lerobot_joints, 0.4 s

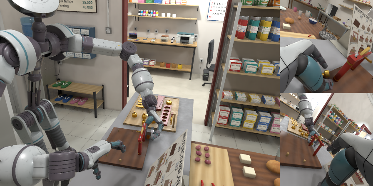R joints 22 50 -3 97 108 -66 -64, 620 -355 995, 22 43 -87, 37 79 49, 119, tips 21 -14 152, 30 130 154, 6 130 154. L joints 93 39 -120 86 32 14 112, 710 15 896, -23 -79 -57, -96 28 1, 22, tips 21 -29 153, 22 -88 155, 9 -54 93. Torso joints 544. Base. Camera 909 -969 1620, -24 88 -41, 96 28 4
{"right_j1.pos": 22.1, "right_j2.pos": 50.4, "right_j3.pos": -2.5, "right_j4.pos": 97.2, "right_j5.pos": 108.3, "right_j6.pos": -66.3, "right_j7.pos": -63.9, "right_grip.pos": 100, "right_thumb_x.pos": 21.3, "right_thumb_y.pos": -13.6, "right_thumb_z.pos": 151.9, "right_index_x.pos": 29.9, "right_index_y.pos": 129.6, "right_index_z.pos": 153.6, "right_middle_x.pos": 5.8, "right_middle_y.pos": 130.3, "right_middle_z.pos": 154.5, "left_j1.pos": 92.6, "left_j2.pos": 38.9, "left_j3.pos": -120.2, "left_j4.pos": 86.3, "left_j5.pos": 32.0, "left_j6.pos": 13.7, "left_j7.pos": 112.4, "left_grip.pos": 18, "left_thumb_x.pos": 21.3, "left_thumb_y.pos": -28.9, "left_thumb_z.pos": 152.9, "left_index_x.pos": 22.2, "left_index_y.pos": -87.7, "left_index_z.pos": 155.2, "left_middle_x.pos": 8.8, "left_middle_y.pos": -53.9, "left_middle_z.pos": 92.9, "t1.pos": 544.3, "forward.pos": 0.0, "left.pos": 0.0, "turn_left.pos": 0.0}

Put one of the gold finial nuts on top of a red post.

{"right_j1.pos": 22.2, "right_j2.pos": 50.3, "right_j3.pos": -2.5, "right_j4.pos": 97.1, "right_j5.pos": 108.3, "right_j6.pos": -66.3, "right_j7.pos": -63.9, "right_grip.pos": 100, "right_thumb_x.pos": 21.2, "right_thumb_y.pos": -13.5, "right_thumb_z.pos": 151.9, "right_index_x.pos": 30.0, "right_index_y.pos": 129.5, "right_index_z.pos": 153.6, "right_middle_x.pos": 5.7, "right_middle_y.pos": 130.2, "right_middle_z.pos": 154.5, "left_j1.pos": 92.2, "left_j2.pos": 38.8, "left_j3.pos": -120.0, "left_j4.pos": 86.1, "left_j5.pos": 32.0, "left_j6.pos": 13.7, "left_j7.pos": 112.1, "left_grip.pos": 18, "left_thumb_x.pos": 21.2, "left_thumb_y.pos": -29.0, "left_thumb_z.pos": 152.9, "left_index_x.pos": 22.7, "left_index_y.pos": -88.0, "left_index_z.pos": 155.3, "left_middle_x.pos": 8.8, "left_middle_y.pos": -53.9, "left_middle_z.pos": 93.0, "t1.pos": 544.2, "forward.pos": -0.1, "left.pos": 0.2, "turn_left.pos": 0.0}
